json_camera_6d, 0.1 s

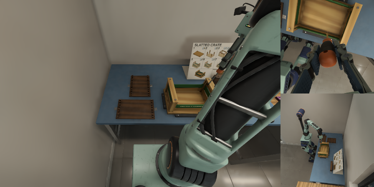R 395 -149 484, -1 60 80, 85 -41 32, 31. Base. Head 0 53. Camera 688, 0 -61 -79
{"arm": {"position": [0.395, -0.149, 0.484], "rotation": [-0.524, -0.680, 0.512, 0.851, -0.414, 0.322], "gripper": 0.031}, "base": [0.000, 0.000, 0.000], "head": [0.000, 0.918]}

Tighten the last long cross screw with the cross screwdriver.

{"arm": {"position": [0.384, -0.152, 0.487], "rotation": [-0.772, -0.507, 0.383, 0.635, -0.611, 0.473], "gripper": 0.022}, "base": [0.000, 0.000, 0.000], "head": [0.002, 0.918]}
